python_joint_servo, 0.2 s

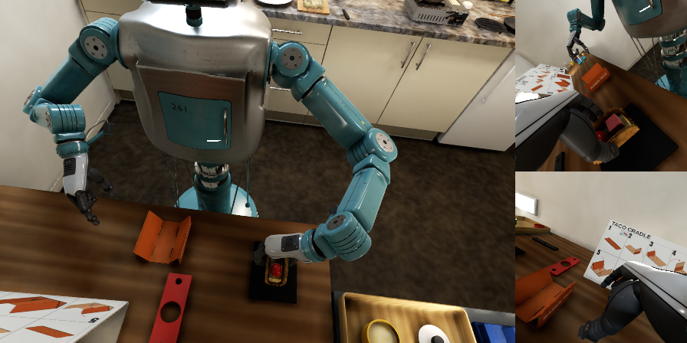R joints 17 49 -19 144 34 -72 58, 417 -169 115, 15 40 -91, 98 4 17, 52, tips 15 1 125, 15 93 125, 6 44 74. L joints 59 54 -48 89 102 -82 -64, 478 269 78, 0 -1 -100, 0 100 -1, 47, tips 15 -14 125, 21 -76 125, 4 -76 125. Torso joints 299. Base. Camera 755 197 747, -63 0 -78, -11 99 8
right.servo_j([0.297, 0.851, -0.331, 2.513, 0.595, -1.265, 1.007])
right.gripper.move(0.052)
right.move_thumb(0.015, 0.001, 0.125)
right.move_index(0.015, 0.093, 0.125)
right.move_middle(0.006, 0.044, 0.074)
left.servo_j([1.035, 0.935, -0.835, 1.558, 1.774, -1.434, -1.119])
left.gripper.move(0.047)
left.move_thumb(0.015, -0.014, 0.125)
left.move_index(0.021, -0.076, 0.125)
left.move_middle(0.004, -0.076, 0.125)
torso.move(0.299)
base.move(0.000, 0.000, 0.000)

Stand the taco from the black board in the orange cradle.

right.servo_j([0.296, 0.852, -0.330, 2.512, 0.596, -1.263, 1.006])
right.move_index(0.016, 0.092, 0.125)
left.servo_j([1.089, 0.913, -0.828, 1.636, 1.768, -1.459, -0.991])
left.gripper.move(0.033)
left.move_thumb(0.015, -0.021, 0.124)
left.move_index(0.021, -0.072, 0.124)
left.move_middle(0.004, -0.074, 0.125)
